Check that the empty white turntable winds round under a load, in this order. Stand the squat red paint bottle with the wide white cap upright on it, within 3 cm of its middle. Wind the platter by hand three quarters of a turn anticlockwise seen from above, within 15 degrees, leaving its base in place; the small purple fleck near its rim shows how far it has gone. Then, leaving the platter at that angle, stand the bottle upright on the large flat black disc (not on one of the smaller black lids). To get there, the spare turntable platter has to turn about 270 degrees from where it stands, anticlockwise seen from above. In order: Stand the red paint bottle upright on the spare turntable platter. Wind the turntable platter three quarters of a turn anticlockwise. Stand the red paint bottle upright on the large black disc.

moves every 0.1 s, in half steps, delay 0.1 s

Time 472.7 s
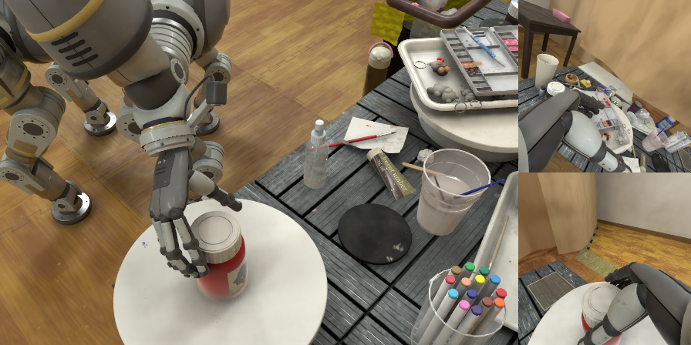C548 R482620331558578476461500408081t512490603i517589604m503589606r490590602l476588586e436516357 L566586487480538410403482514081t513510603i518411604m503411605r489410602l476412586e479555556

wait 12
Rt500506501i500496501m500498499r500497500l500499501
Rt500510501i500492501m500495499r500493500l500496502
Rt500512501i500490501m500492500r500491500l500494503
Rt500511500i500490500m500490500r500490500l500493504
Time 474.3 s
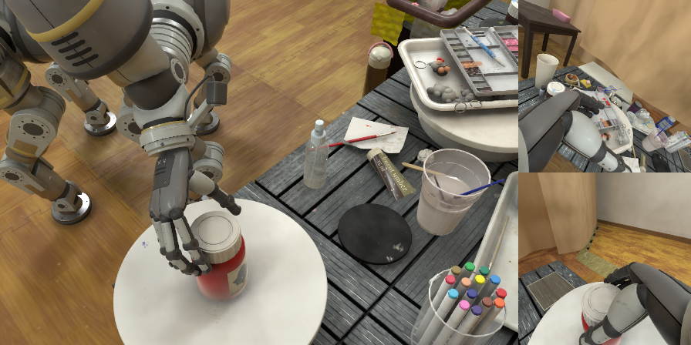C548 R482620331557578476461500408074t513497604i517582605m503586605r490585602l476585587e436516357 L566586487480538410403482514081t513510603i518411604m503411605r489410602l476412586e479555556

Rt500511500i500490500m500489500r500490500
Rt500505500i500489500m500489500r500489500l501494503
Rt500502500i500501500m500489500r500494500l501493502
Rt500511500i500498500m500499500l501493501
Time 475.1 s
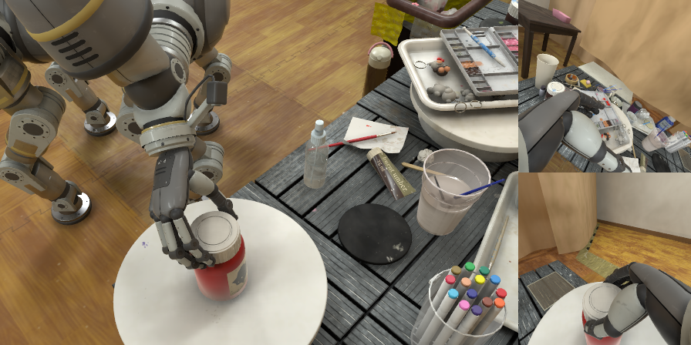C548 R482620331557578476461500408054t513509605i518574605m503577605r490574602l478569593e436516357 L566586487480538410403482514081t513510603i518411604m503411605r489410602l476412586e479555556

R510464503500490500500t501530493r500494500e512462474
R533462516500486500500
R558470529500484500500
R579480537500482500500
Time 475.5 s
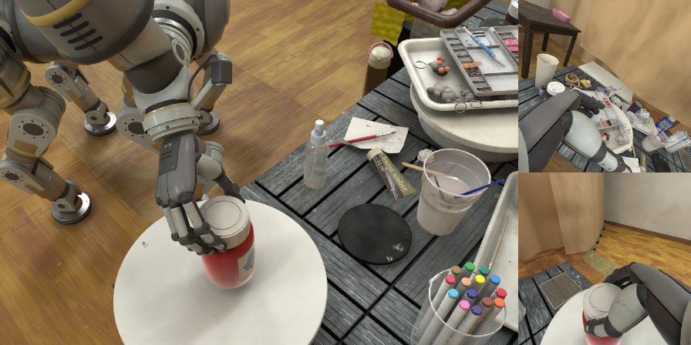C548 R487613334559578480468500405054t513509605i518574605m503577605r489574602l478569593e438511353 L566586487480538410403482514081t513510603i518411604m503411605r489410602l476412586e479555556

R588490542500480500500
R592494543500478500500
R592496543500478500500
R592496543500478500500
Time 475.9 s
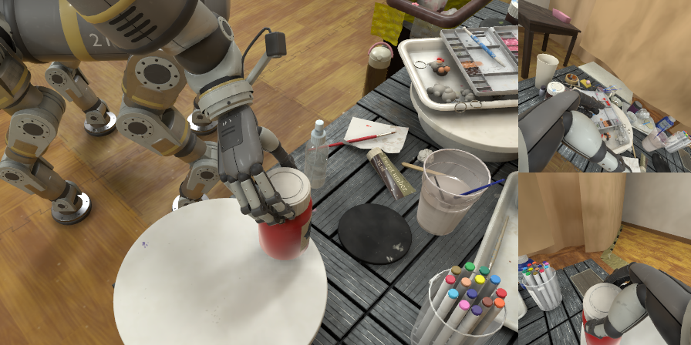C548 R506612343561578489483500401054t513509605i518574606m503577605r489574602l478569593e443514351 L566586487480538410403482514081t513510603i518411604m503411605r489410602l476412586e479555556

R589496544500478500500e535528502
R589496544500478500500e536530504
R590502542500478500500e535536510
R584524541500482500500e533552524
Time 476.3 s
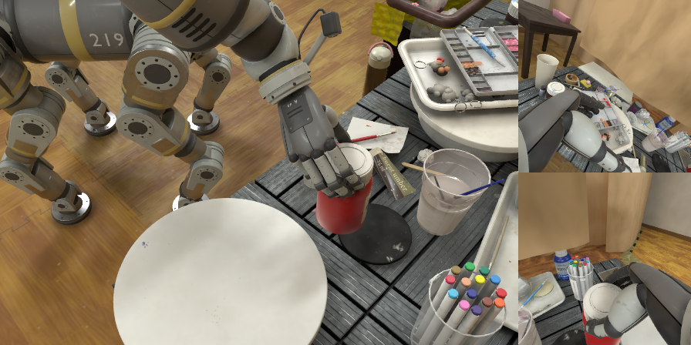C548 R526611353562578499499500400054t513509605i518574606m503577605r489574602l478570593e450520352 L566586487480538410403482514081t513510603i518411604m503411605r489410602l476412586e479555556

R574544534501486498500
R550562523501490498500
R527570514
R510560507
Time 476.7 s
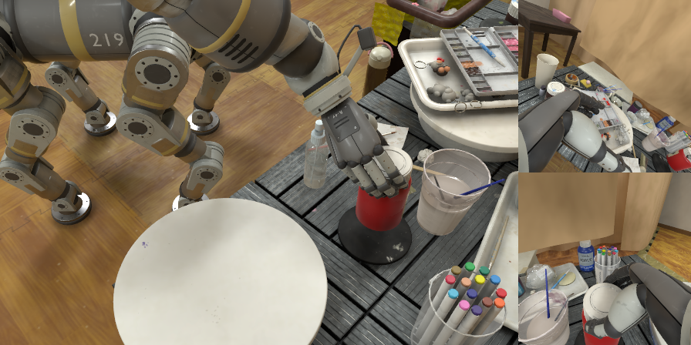C548 R539622359562578505509500400054t513509605i518574606m503577605r489574602l477570593e457533360 L566587487480538410403482514081t513510603i518411604m503411605r489410602l476412586e479555556

R501542502
R498520499
Rt500530493r502494500l499502499
hold
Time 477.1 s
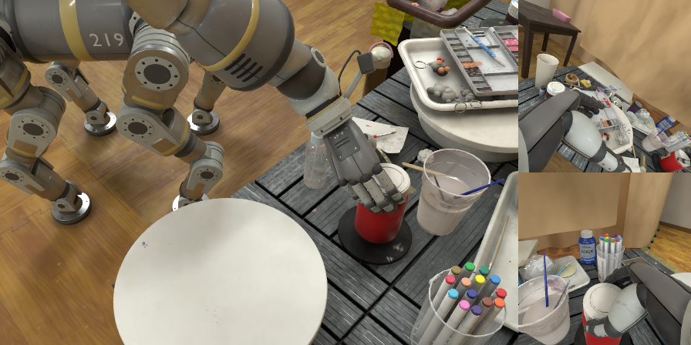C548 R540630360563578505509500400054t513509605i518574606m503577605r489574602l477570593e459541366 L566586487480538410403482514081t513510603i518411604m503411605r489410602l476412586e479555556

hold
hold
R500500500
R500508500
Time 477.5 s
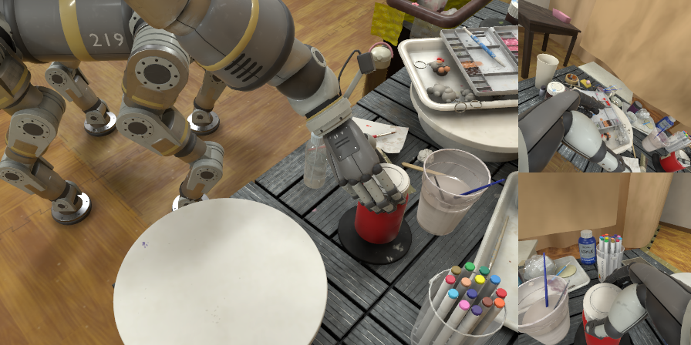C548 R540630360562578505508500400054t512509604i518574606m503577605r490574602l477569593e459540366 L566586487480538410403482514081t513510603i518411604m503411605r489410602l476412586e479555556

R500518500
R500518500
R500514500
Rt502530493i499483498r501494500l500502499
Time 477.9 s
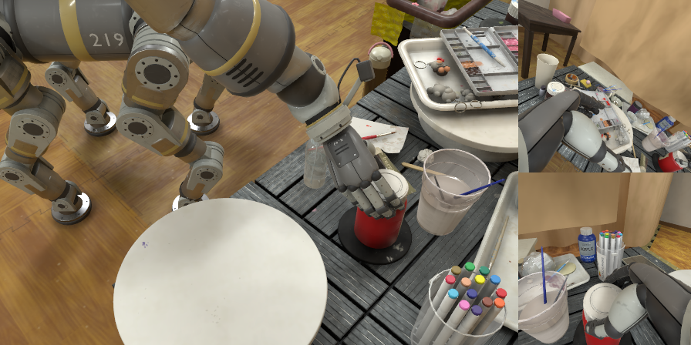C548 R540633360563578505508500400054t512509604i518574606m503577605r490574602l477570593e460542368 L566586487480538410403482514081t513510603i518411604m503411605r489410602l476412586e479555556

hold
hold
R500502500t501516498i499491500m500495500r500497500l499502499
Rt499500500i500500501m500500501r500499500l499501500
Rt500499500i500501500m500501500r500501500
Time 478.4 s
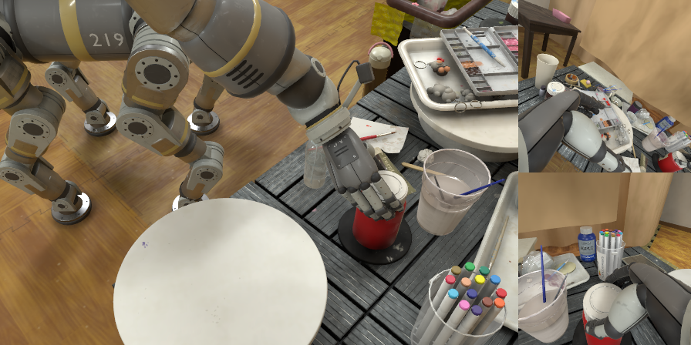C548 R540634360562578505508500400054t512508604i517574605m503577605r490574602l478569593e460543369 L566586487480538410403482514081t513510603i518411604m503411605r489410602l476412586e479555556

Rl500503499
Rt499500500i500501500m500501500r500501500
Rm500501500r500502500l500503499
Rt499496500i500505500m500505500r500505500l499507498
Rt500490500i500508500m500508500r500508500l499512496
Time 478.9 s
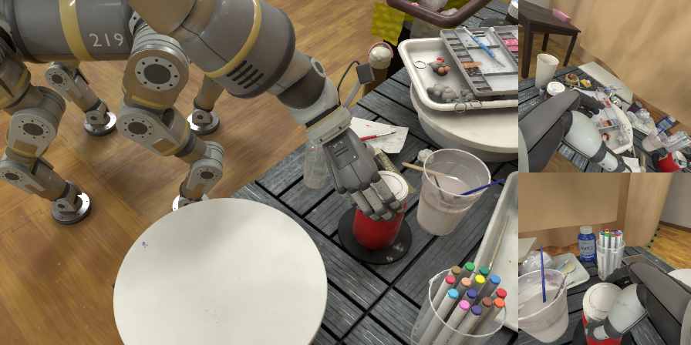C548 R540634360562578505508500400059t512506604i518577605m503579606r490576602l478569593e460543369 L566586487480538410403482514081t513510603i518411604m503411605r489410602l476412586e479555556

Rt501488500i500510499m500510500r500510500l499515495
R500498500t501491500
Rm500503500r500503500l499508496
Ri500499500m500499500r500499500l499504498
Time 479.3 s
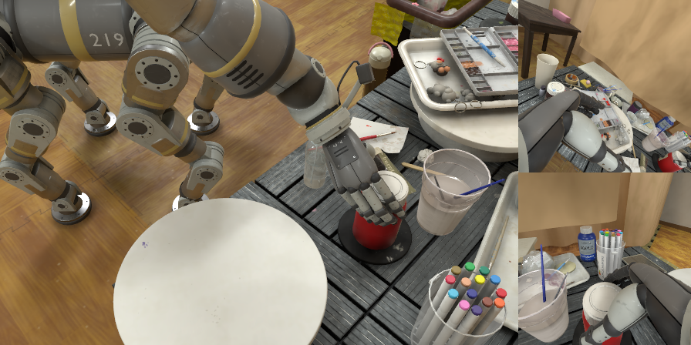C548 R540634360562578505508500400081t512494604i518587605m503589606r490586602l477581589e460543369 L566586487480538410403482514081t513510603i518411604m503411605r489410602l476412586e479555556

R494492498
R484476498i500498501m500497500
R471456498l500502499
R463440500m500498500e470446454
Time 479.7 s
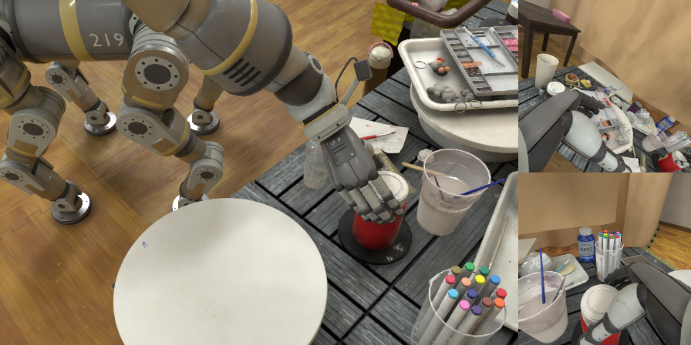C548 R539632360562578505508500400081t513493604i518586605m503588606r490586602l477583588e458541367 L566586487480538410403482514081t513510603i518411604m503411605r489410602l476412586e479555556

R454430508
R448424521
R447424533
R451432540500500500500
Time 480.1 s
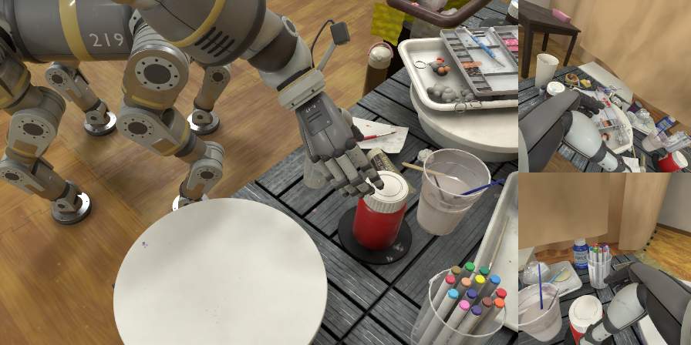C548 R530619361562578505508500400080t513493604i518585606m503586606r490586602l477585588e451528357 L566586487480538410403482514081t513510603i518411604m503411605r489410602l476412586e479555556

R460444537
R469458529
R480474517
R493488509
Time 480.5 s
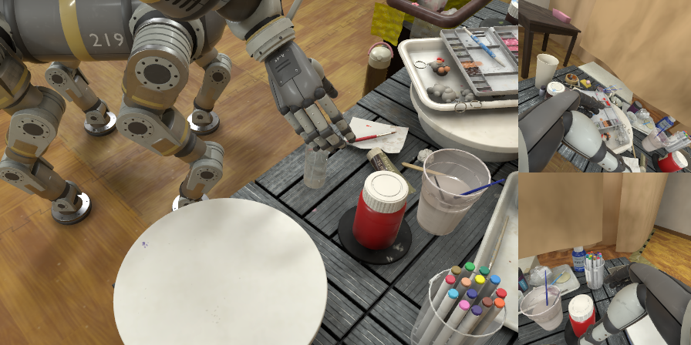C548 R520604369562578505508500400080t513493604i518585606m503586606r490586602l477585588e447519353 L566586487480538410403482514081t513510603i518411604m503411605r489410602l476412586e479555556

R499498502
hold
hold
hold
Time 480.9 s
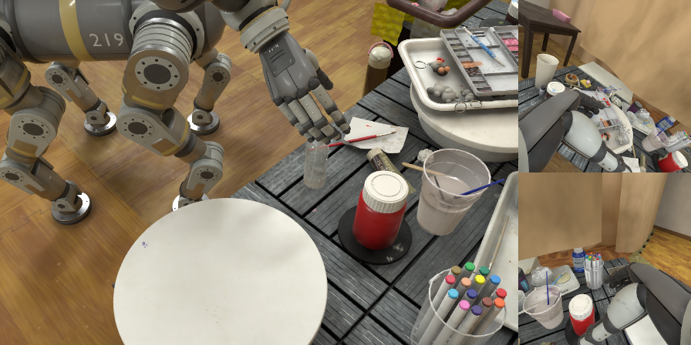C548 R519603370562578505508500400080t513493604i518585606m503586606r490586602l477585588e446518353 L566586487480538410403482514081t513510603i518411604m503411605r489410602l476412586e479555556

hold
hold
hold
hold
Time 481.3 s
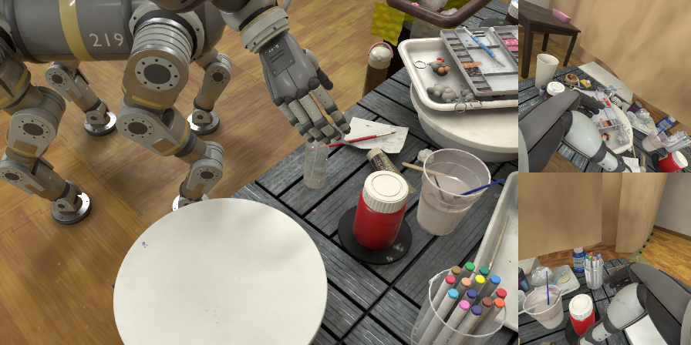C548 R519603370562578505508500400080t513493604i518585606m503586606r490586602l477585588e446518353 L566586487480538410403482514081t513510603i518411604m503411605r489410602l476412586e479555556

hold
hold
hold
hold
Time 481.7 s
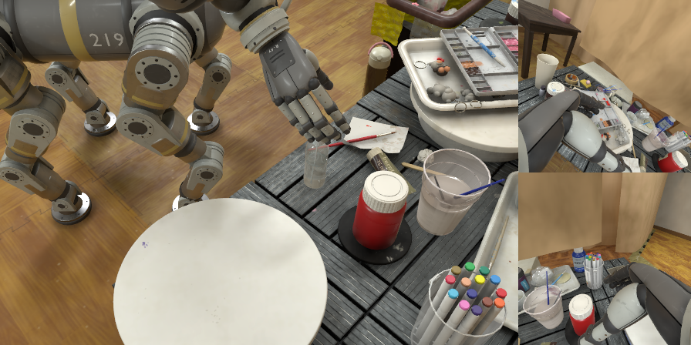C548 R519603370562578505508500400080t513493604i518585606m503586606r490586602l477585588e446518353 L566586487480538410403482514081t513510603i518411604m503411605r489410602l476412586e479555556

done
